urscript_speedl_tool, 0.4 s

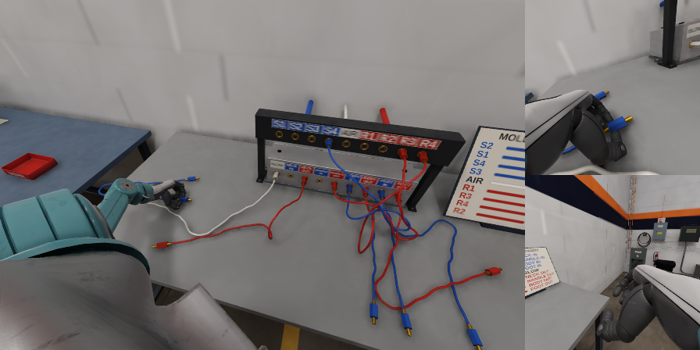R 588 384 -142, 29 70 65, 95 -25 -16, 17, tips 17 24 106, 17 69 108, 6 43 74. L -298 630 550, 47 88 2, -10 8 -99, 8, tips 18 -30 106, 18 -64 108, 6 -43 74. Base. Head 42 42. Camera 1449, 0 67 74, 100 0 0

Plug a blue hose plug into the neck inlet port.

speedl(in_tool([0.000, 0.000, 0.000, 0.00, 0.00, 0.00]), a=5) # right
rq_move(210) # right
set_thumb([0.000, 0.000, 0.000]) # right
set_index([0.000, 0.000, 0.000]) # right
set_middle([0.000, 0.000, 0.000]) # right
speedl(in_tool([0.000, 0.000, 0.000, 0.00, 0.00, 0.00]), a=5) # left
rq_move(244) # left
set_thumb([0.001, -0.004, -0.005]) # left
set_index([0.004, 0.010, -0.004]) # left
set_middle([0.000, 0.000, 0.000]) # left
set_base([0.000, 0.000, 0.000])
set_head([0.00, 0.00])
